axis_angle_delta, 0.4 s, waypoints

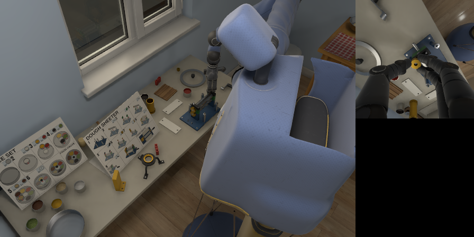R 348 -691 156, 0 0 -100, -46 89 0, 11, tips 0 -18 175, 15 16 177, -15 15 177. Base. Camera 46 692 1523, 23 -60 -77, -93 -35 0

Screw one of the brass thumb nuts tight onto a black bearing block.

position: -0.3 0.0 0.1; rotation: 0.01 -0.01 -1.00 43.9; gripper: 0.0; thumb: 0.0 2.4 -1.2; index: 0.0 -1.6 -0.7; middle: 0.0 -1.7 -0.7
base: 0.0 0.0 0.0
